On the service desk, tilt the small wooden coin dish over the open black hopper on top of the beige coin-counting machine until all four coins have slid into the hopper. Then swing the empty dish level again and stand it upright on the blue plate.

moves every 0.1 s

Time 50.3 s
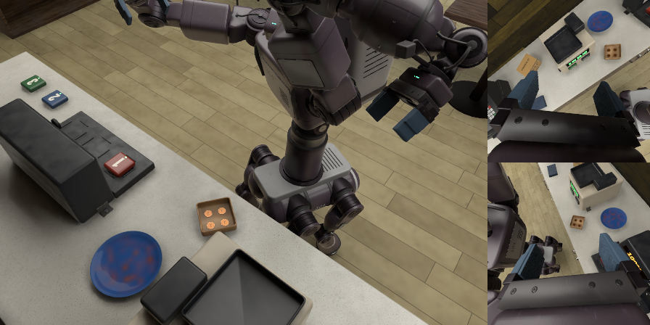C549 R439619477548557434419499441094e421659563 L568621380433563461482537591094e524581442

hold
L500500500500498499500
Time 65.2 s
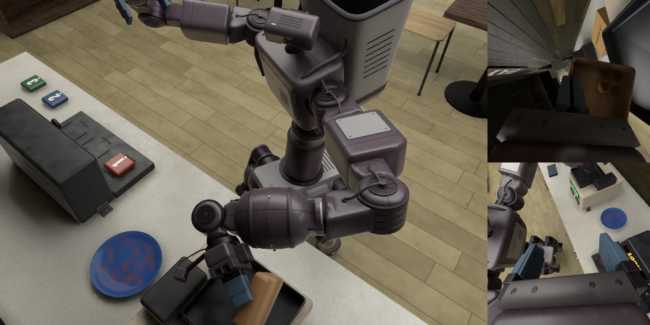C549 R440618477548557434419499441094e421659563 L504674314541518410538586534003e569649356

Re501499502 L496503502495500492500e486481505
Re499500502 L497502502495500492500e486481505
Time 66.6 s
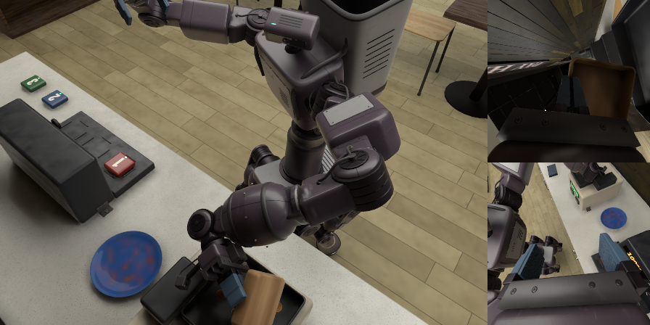C549 R439619477548557434419499441094e421659563 L501676315543497410555580523003e558636360

L504490499503499508500
L506485498505498512500
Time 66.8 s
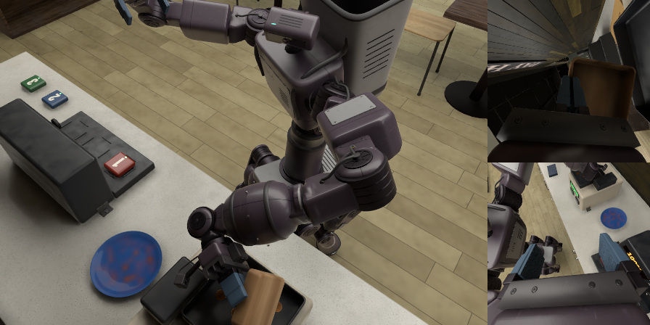C549 R439619477548557434419499441094e421659563 L502674315543501410551582525003e560636360

L507483497506497516500
L507484497507497517500
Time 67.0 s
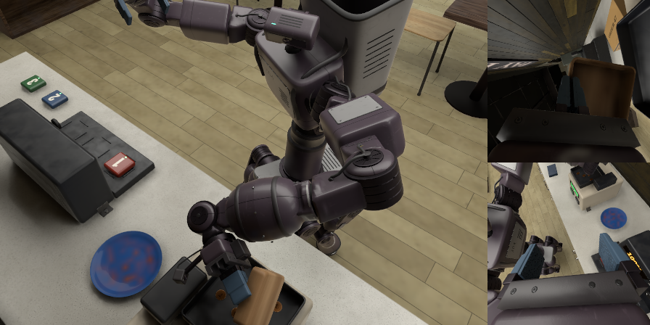C549 R439619477548557434419499441094e421659563 L503670314545509411540587530003e563636360

L506486498507497517500
L504489499506497518500
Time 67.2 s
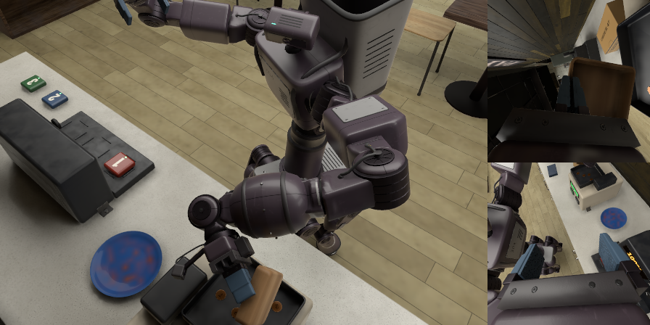C549 R439619477548557434419499441094e421659563 L505667314545520413529589535003e567636360

L499491501506497518500e507496502
L492494505507497517500e500494502
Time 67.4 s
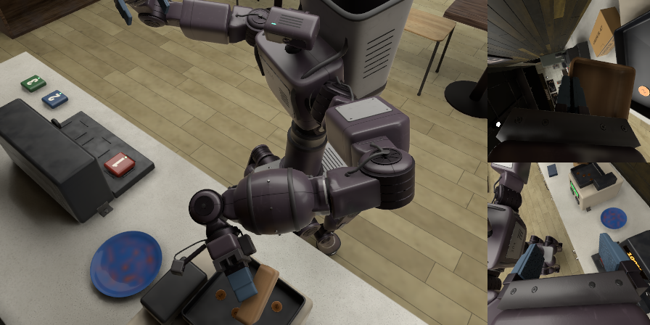C549 R439619477548557434419499441094e421659563 L505665314543529415515591539003e569635361

L483497510507497517500e493494502
L476500515506497517500e486494502
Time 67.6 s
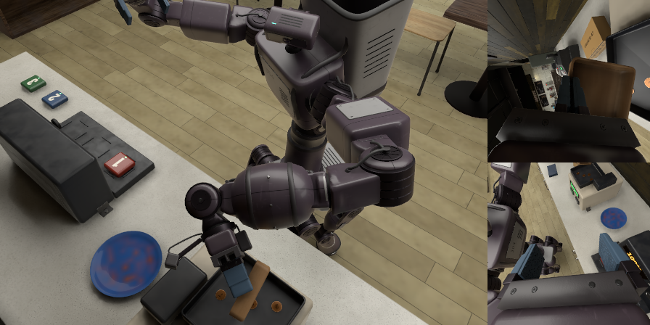C549 R439618477548557434419499441094e421659563 L502665316541539417503590544003e567634361

L470502517506497517500e481495502
L465503519507498518500e479493503
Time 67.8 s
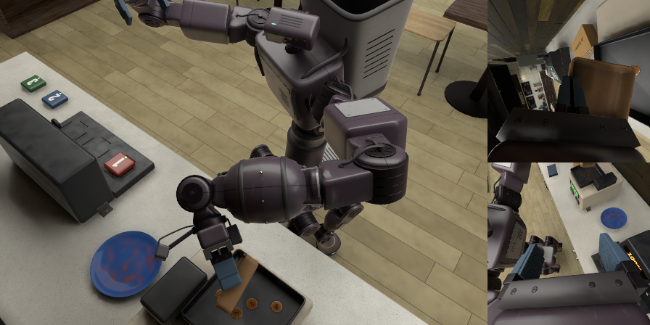C549 R439619477548557434419499441094e421659563 L495665319537547420491588547003e563633362

L465503520507497518500
L465502521507497518500
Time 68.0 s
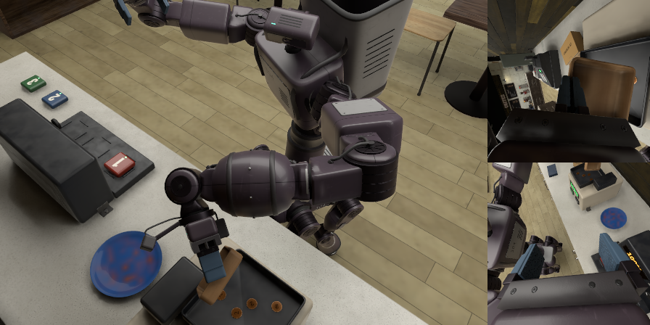C549 R439618477548557434419499441094e421658563 L488665323532555423478583551003e559631362

L464505521507497517500
L462507521506498517500
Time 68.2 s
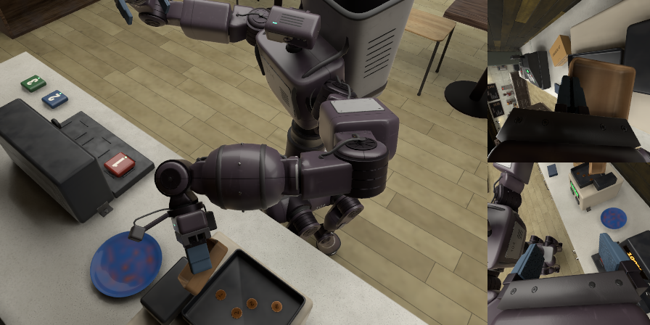C549 R439618477548557434419499441094e421659563 L482666326528561426469579553003e554631363

L463510521506498518500
L464515521507497518500
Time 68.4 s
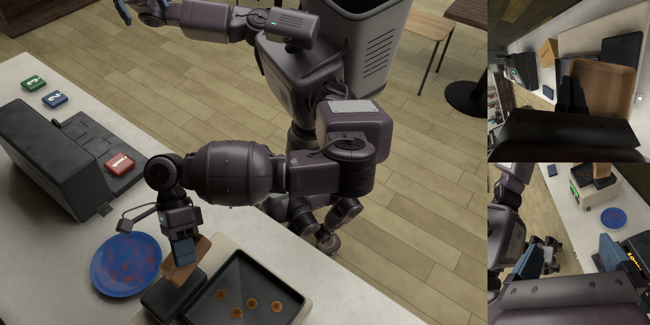C549 R439619477548557434419500441094e421659563 L472668332519569430456570556003e549631363

L464525521507497517500
L463535521506498517500e479507502
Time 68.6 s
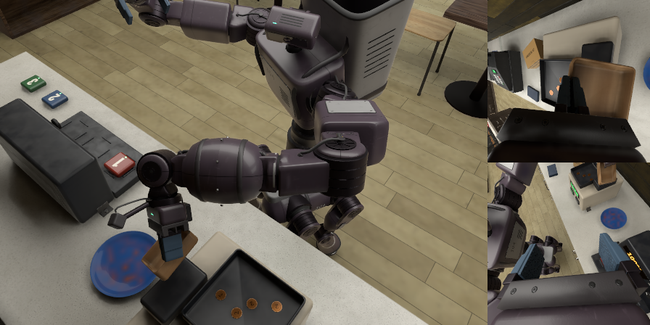C549 R439618477548557434419499441094e421658563 L464673336512574434446561558003e544632364

L464540520506498516500e481510501
L467541520506498516500e480512501
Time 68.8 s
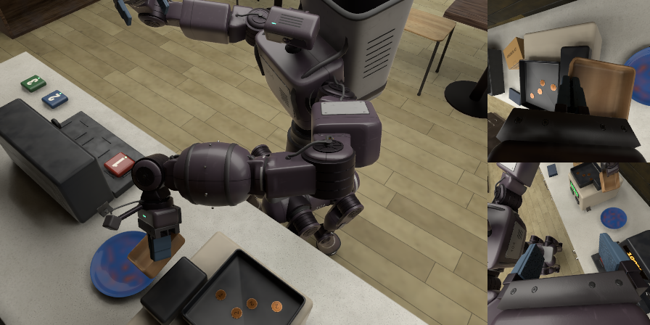C549 R439619477548557434419499441094e421659563 L456682340504577437438552559003e540634364

L468543519506498515500
L468543519506498515500
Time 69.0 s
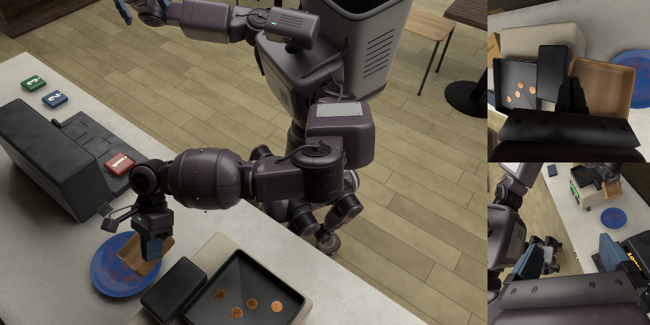C549 R439618477548557434419499441094e421658563 L449690344496580440432542560003e535637364

L469544518506498515500
L469545517506498515500
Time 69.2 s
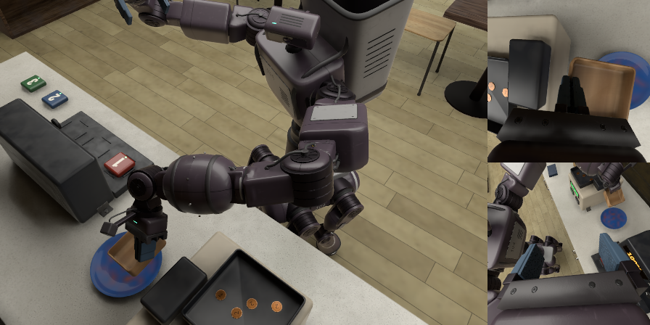C549 R439619477548557434419499441094e421659563 L443700348489581443427532560003e531641364

L471546516506498515500e481520502
L474547515505498516500
